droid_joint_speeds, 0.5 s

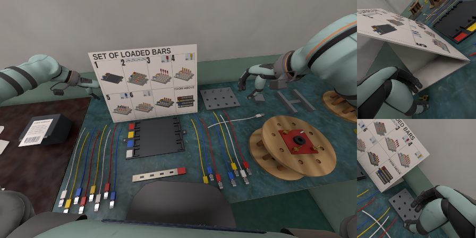R joints 57 67 -20 131 108 -113 82, 439 -200 222, 0 0 -100, 94 34 0, 26, tips 13 20 104, 20 59 105, 6 58 105. L joints 67 79 -70 70 153 -70 -52, 541 410 65, -1 -1 -100, -47 88 0, 26, tips 13 -20 105, 20 -59 105, 5 -59 105. Torso joints 236. Base. Head 3 49. Camera 140 5 498, 55 3 -83, 5 -100 -1

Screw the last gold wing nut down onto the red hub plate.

[0.00, 0.00, 0.00, 0.00, 0.01, 0.00, 0.00, 0.68, 0.000, 0.000, 0.000, 0.000, 0.000, 0.000, 0.000, 0.000, 0.000, -0.10, -0.25, 0.25, -0.25, -0.17, -0.12, 0.07, 0.67, 0.000, 0.000, 0.000, 0.000, 0.000, 0.000, 0.000, 0.000, 0.000, -0.001, 0.000, 0.000, 0.000, 0.00, 0.00]
